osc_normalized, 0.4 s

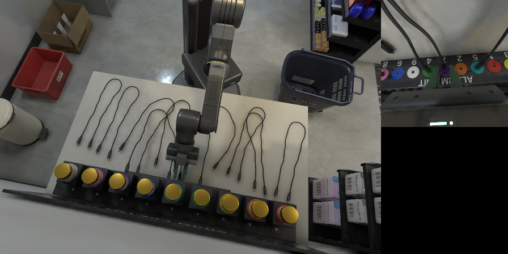R 545 -470 51, 55 -44 -71, 62 78 0, 21. Base. Camera 662 -495 882, -30 17 -94, 47 88 1

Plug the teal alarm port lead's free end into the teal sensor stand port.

[-0.063, 0.275, 0.168, 0.002, -0.001, -0.249, 0.62, 0.000, 0.000, 0.000]
